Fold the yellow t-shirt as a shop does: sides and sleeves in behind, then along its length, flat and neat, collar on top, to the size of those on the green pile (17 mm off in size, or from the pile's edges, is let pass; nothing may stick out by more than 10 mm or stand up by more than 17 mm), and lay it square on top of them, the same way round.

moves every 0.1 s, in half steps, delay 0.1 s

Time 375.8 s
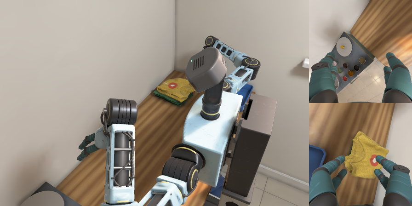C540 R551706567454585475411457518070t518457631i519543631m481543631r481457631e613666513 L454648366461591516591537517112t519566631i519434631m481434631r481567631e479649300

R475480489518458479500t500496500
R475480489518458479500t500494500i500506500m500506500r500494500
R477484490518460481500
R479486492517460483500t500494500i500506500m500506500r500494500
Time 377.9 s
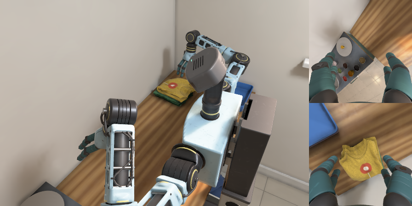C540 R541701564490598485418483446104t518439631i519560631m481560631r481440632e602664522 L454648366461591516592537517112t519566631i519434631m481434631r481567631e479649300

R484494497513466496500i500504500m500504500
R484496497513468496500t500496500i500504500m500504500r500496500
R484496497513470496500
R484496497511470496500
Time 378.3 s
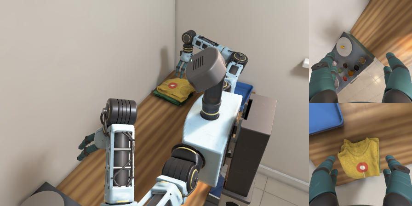C540 R538700564495599491430490429112t518434631i519565631m481565631r481435631e600664523 L454648366461591516592537517112t519566631i519434631m481434631r481567631e479649300

R484496497511472496500
R486498497511472498500
R488498498511474498500
R490498500509478497500
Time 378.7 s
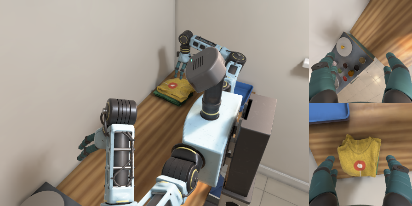C540 R535700564498600497443497418112t518434631i519566631m481566631r481434631e598664524 L454648366461591516592537517112t519566631i519434631m481434631r481567631e479649300

R492498499
R496498499502492498500
hold
hold
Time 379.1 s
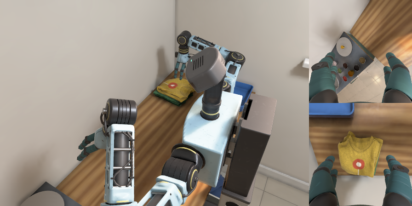C540 R534700564500600500450500413112t518434631i519566631m481566631r481434631e597664525 L454648366461591516592537517112t519566631i519434631m481434631r481567631e479649300

hold
R501498504502502502500t500502500i500498500m500498500r500502500
R500500510501500504500t500508502i500488503m500489503r500511503
R499500518501500506500t500504500i500495500m500495500r500504500
R498500524501500508500t500504499i500497499m500496499r500503499
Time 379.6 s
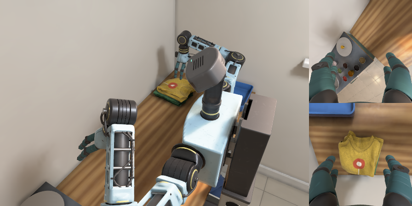C540 R534700565499600500450500413111t518436632i519563632m481564632r481436632e597664525 L454648366461591516592537517112t519566631i519434631m481434631r481567631e479649300

R497502530502500511500t500502499i500499498m500499498r500500498
R494504531502500511500t500503499i500498499m500497499r500502499
R494506535504500513500t500505500i500496500m500496500r500503500
R493506539504500513500t500505500i500495500m500495500r500504500
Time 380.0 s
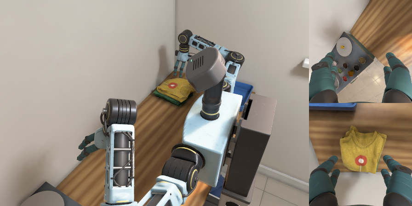C540 R533700570494600500450497413101t518441631i519559631m481559631r481440631e596664525 L454648366461591516592537517112t519566631i519434631m481434631r481567631e479649300

R492508541503500515500t500505500i500495500m500495500r500504500
R492510541503500515500t500505500i500495500m500495500r500504500
R490512543505500517500t500505500i500495500m500495500r500504500
R490514543505500517500t500505500i500495500m500495500r500504500
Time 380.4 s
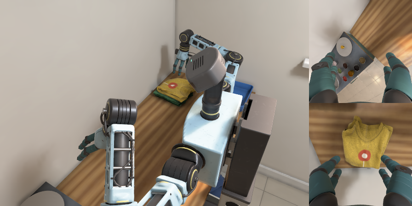C540 R531702577486599502451494413090t518447631i519553631m481553631r481445632e594664526 L454648366461591516592537517112t519566631i519434631m481434631r481567631e479649300

R488516543503500517500t500504500i500495500m500495500
R489516541503500517500i500496500r500504500
R491512529r500504500
hold
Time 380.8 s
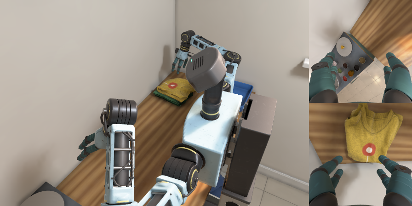C540 R529705585476597503452491413080t518452631i519548631m481548631r481449631e592665527 L454648366461591516592537517112t519566631i519434631m481434631r481567631e479649300

R500500502502500502500t500502500i500498500m500497500r500501500
Rt500506500i500491500m500491500r500507500
Rt500501500i500499500m500499500r500502500
R502498498t500499500i500501500m500502500
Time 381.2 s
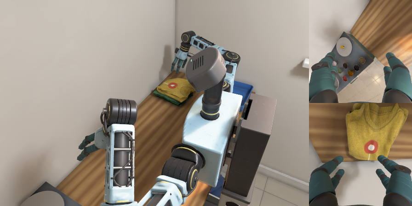C540 R528706586473596504452490413075t518455631i519545631m481545631r481452631e592665527 L454648366461591516592537517112t519566631i519434631m481434631r481567631e479649300

R499502506501500504500t500499500i500501500m500502500r500502500
R494512519500498510500t500501500
R490520531499496514500t500504500i500496500m500496500r500504500
R488528534499496516500t500501500i500499500m500499500r500500499
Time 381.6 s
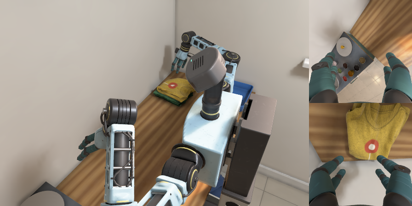C540 R528706588471596504453489413074t518455631i519545631m481545631r481455631e591665527 L454648366461591516592537517112t519566631i519434631m481434631r481567631e479649300

R488530534501498516500t500510499i500485499m500485499r500514499
R488532532501498516500t500505500i500496500m500495500r500504500
R488532530501498516500t500505500i500495500m500495500r500505500
R489532528501498514500t500507500i500491499m500491499r500509499
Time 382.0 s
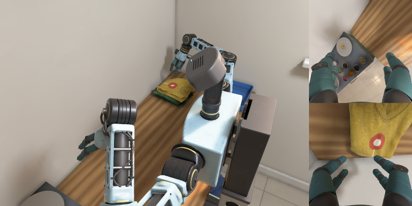C540 R525712594462593502456484412058t518462631i519536631m481537631r481463631e587666528 L454648366461591516592537517112t519566631i519434631m481434631r481567631e479649300

R489530525499498514500t500515498i500478496m500478496r500522496
R490528521500498512500t500506499i500492499m500492499r500508499
R493524517500498510500t500498501i500504501m500504501r500497501
R494520513501498508500
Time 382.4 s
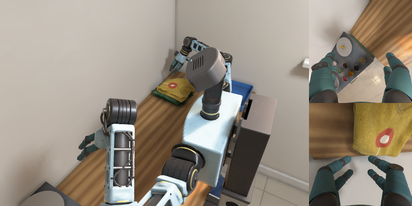C540 R523717599455589501459480411034t518473630i519523629m481523629r481476629e583667530 L454648366461591516592537517112t519566631i519434631m481434631r481567631e479649300

R496514509501500506500t500496501
hold
hold
hold
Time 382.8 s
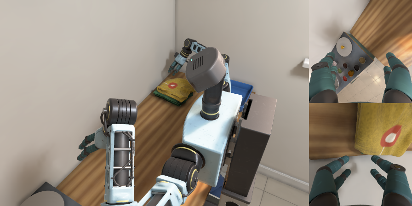C540 R522720601451587501460478411049t518467631i519532631m481533631r481468631e580669530 L454648366461591516592537517112t519566631i519434631m481434631r481567631e479649300

hold
R493496493502500498500t500503499i500495499m500495499r500505499
R486496485503502496500t500512498i500482496m500482496r500518496
R478494478505502495500t500505500i500495500m500495500r500505500
R474494475505502495500t500505500i500493499m500494499r500507499
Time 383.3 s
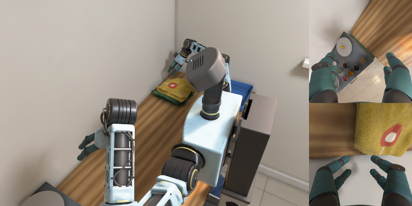C540 R521720600452588502459479411041t518470630i519528631m481528630r481472631e581668530 L454648366461591516592537517112t519566631i519434631m481434631r481567631e479649300

R471494470505502495500t500513496i500481494m500482494r500519494
R469494470505502495500t500503500i500496500m500496500r500504500
R465494467505502495500t500512497i500483495m500482495r500517495
R464494465505504493500t500499502i500502502m500502502r500498502
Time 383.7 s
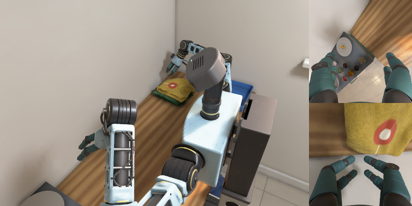C540 R516720596455589505457484411015t518482628i519513628m481514627r481487628e584668530 L454648366461591516592537517112t519566631i519434631m481434631r481567631e479649300

R464496465505504493500t500510498i500487496m500487496r500513496
R464496463505504493500t500498501i500502502m500503502r500498502
R464498463505502493500t500508498i500488496m500488496r500512496
R464498463505502493500t500498501i500503502m500503502r500497502
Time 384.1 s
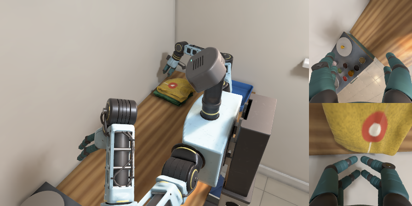C540 R510719590459591509455488412004t518487629i519507627m481508627r481493627e585667529 L454648366461591516592537517112t519566631i519434631m481434631r481567631e479649300

R466500465505502493500t500509497i500489495m500489495r500511495
R466504465503504492500t500499503i500506505m500504504r500495504
R468506466503504492500
R469510468503502494500t500499503i500504505m500502504r500498504e485496503 Le500500500
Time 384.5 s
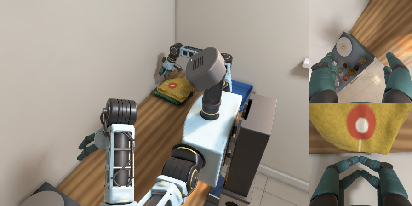C540 R504720585463592513453493412000t518490628i519504627m481507628r481494628e583668530 L454648366461591516592537517112t519566631i519434631m481434631r481567631e479649300

R471510468503502494500t500503501i500499502m500499502r500502502
R475512471505502495500t500505500i500496500m500496500r500504500
R476512473503502494500t500505500i500496500m500495500r500505500
R480512476503502494500t500504499i500498499m500496499r500503499
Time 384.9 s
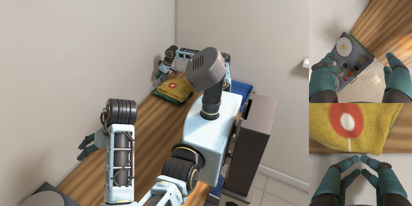C540 R498722580467593515451497413000t518491631i519507631m481508631r481492631e581667530 L454648366461591516592537517112t519566631i519434631m481434631r481567631e479649300

R482512478t500510495i500484492m500485492r500516492
R485510481503502496500t500514493i500478488m500479488r500522488
R490506488t500507497i500488495m500489495r500512495
Rt500502499i500495498m500496498r500505498
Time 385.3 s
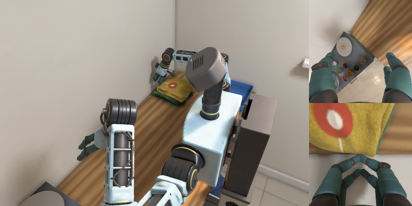C540 R495724576470594517450500413000t518494630i519505631m481506631r481495631e579668531 L454648366461591516592537517112t519566631i519434631m481434631r481567631e479649300

Rt500501499i500496498
Rm500496498r500505498
hold
Rr500504498
R502502498i500496498
R502506498
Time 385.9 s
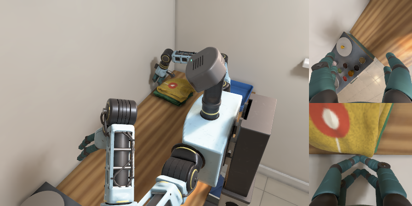C540 R494724576471594517450500413000t518492631i519505631m481507631r481494631e579668531 L454648366461591516592537517112t519566631i519434631m481434631r481567631e479649300

R502510498m500496498
R502512498t500502499
R500512498
R500514498t500507497i500488494m500488494r500512494
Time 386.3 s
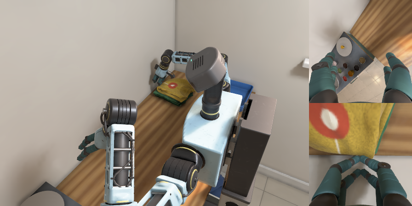C540 R494726576470594517450500413000t518492631i519505631m481507631r481494631e579668531 L454648366461591516592537517112t519566631i519434631m481434631r481567631e479649300

R500514498t500519489i500472481m500471481r500528480
R502514498t500529480i500461465m500460465r500540464
R502512498t500529480i500460463m500459464r500541463
R502512498
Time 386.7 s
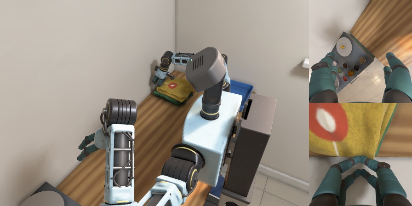C540 R494728575470594517450500413000t518494629i519503630m481505630r481496630e578669531 L454648366461591516592537517112t519566631i519434631m481434631r481567631e479649300

R502512500
Ri500460463
R500506498
R500506498
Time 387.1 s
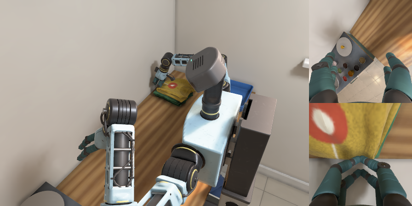C540 R494731576470594517450500413000t518494629i519503630m481505630r481496630e578669531 L454648366461591516592537517112t519566631i519434631m481434631r481567631e479649300

R502506498
R502506498
R502506498
R500498498
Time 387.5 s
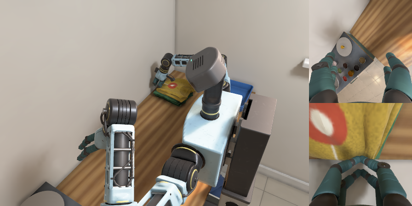C540 R494732576470594517450500413000t518494629i519503630m481505630r481496630e578669531 L454648366461591516592537517112t519566631i519434631m481434631r481567631e479649300

hold
hold
hold
hold
hold
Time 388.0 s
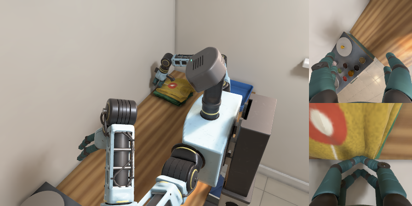C540 R494731575471594517450500413000t518494629i519503630m481505630r481496630e578669531 L454648366461591516592537517112t519566631i519434631m481434631r481567631e479649300

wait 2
R501500496
R499500494
R497500491
R496500491
R494500489
R494500489
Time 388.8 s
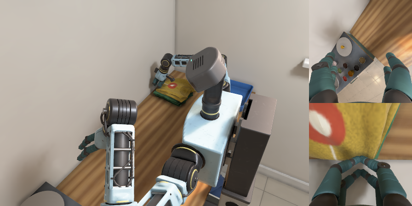C540 R494731575471594518450501413000t518494629i519503630m481505630r481496630e578669531 L454648366461591516592537517112t519566631i519434631m481434631r481567631e479649300

R494500489
R494500489
R494500489
R494500491
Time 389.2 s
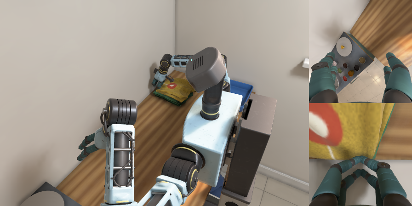C540 R493732573471594517450500413000t518494629i519503630m481505630r481496630e578669531 L454648366461591516592537517112t519566631i519434631m481434631r481567631e479649300

R496500491
R496500491
hold
hold
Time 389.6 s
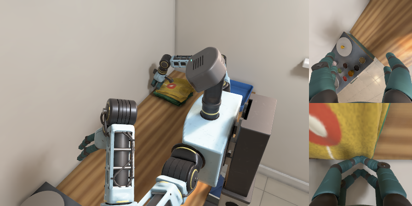C540 R492732572471594517450500413000t518494629i519503630m481505630r481496630e577669531 L454648366461591516592537517112t519566631i519434631m481434631r481567631e479649300

hold
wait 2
R500492498500500500500
R500486498498500498500
R500480498497500495500
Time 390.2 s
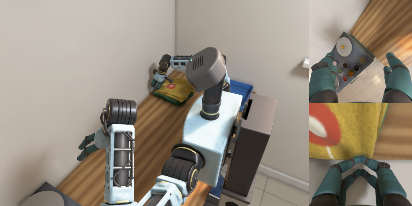C540 R492731571471594517450500413000t518494629i519503630m481505630r481496630e577669531 L454648366461591516592537517112t519566631i519434631m481434631r481567631e479649300

R500478498i500460464m500460465r500540464
R503478496497500495500t500521488i500468476m500468477r500532476
R505480497497500495500t500505497i500490493m500489493r500510493
R505484495497500491500t500494501i500508500m500506500r500493500
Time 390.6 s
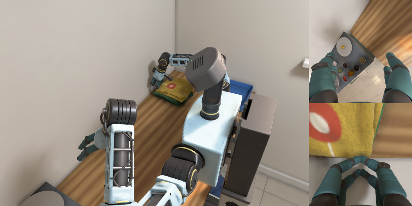C540 R492728571473595516450500413000t518494629i519503630m481505630r481496630e576669531 L454648366461591516592536517112t519566631i519434631m481434631r481567631e479649300

R507486493496500487500t500492502i500510501m500509501r500490501
R511490486497502485500t500491501i500511501m500510501r500490501
R514492480497502483500t500493501i500509501m500508501r500492501
R517492475497502483500t500494500i500508500m500507500r500493500
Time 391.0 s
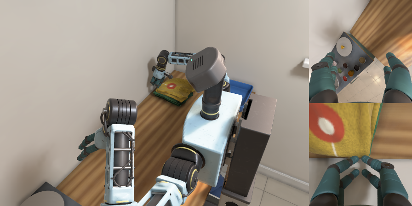C540 R493726570479597514450501413008t518487631i519512631m481512630r481488631e574669531 L454648366461591516592537517112t519566631i519434631m481434631r481567631e479649300

R521492473497500483500t500494500i500507500m500507500r500494500
R521494475495500483500i500506500r500494500
R520496477495500483500t500494500i500506500m500506500r500494500
R515498482497502483500m500505500r500495500
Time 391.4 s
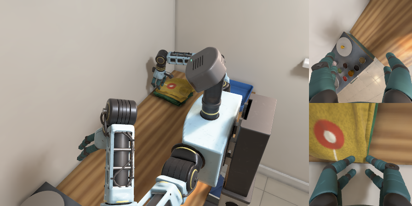C540 R496725566489599512450505414024t518480631i519520631m481520631r481480631e574668532 L454648366461591516592537517112t519566631i519434631m481434631r481567631e479649300

R512500488499502486500t500494500i500506500m500506500r500494500
R510504492498500487500
R509508494497500491500t500495500i500506500m500506500r500494500
R509512494497500491500
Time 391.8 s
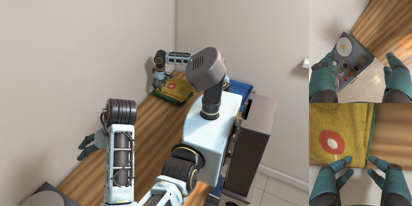C540 R498725564497599511450508414036t518474631i519526631m481526631r481474631e572668532 L454648366461591516592537517112t519566631i519434631m481434631r481567631e479649300

R507514495499500494500t500497500
R505514497499500494500
R503514496
R503508496501500496500
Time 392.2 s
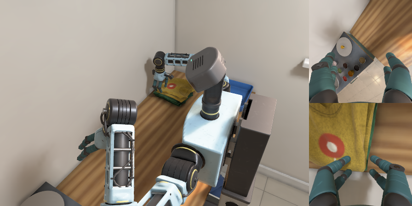C540 R499728563502600509450509414044t518470631i519530631m481530631r481470631e570669532 L454648366461591516592537517112t519566631i519434631m481434631r481567631e479649300

R502504498500500498500
hold
hold
hold
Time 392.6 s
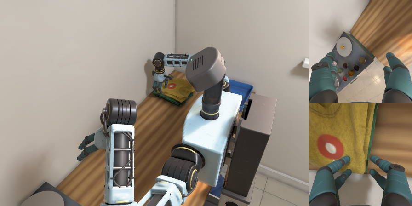C540 R500729563503600509450510414044t518470631i519530631m481530631r481470631e570669532 L454648366461591516592537517112t519566631i519434631m481434631r481567631e479649300

R503498496t500503500i500496500m500496500r500505500
R505496493t500509498i500485497m500486497r500515497
R508494491t500504499i500493499m500493499r500507499
R510494490t500499501i500502501m500502501r500497501
R510494488
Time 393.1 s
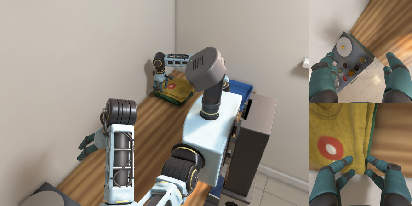C540 R500728562503600509450510414029t518475630i519521630m481521629r481479630e571669532 L454648366461591516592536517112t519566631i519434631m481434631r481567631e479649300

R512496488i500506501r500494501
R512496488r500497500
R512498488498500500500
R512498490i500501500
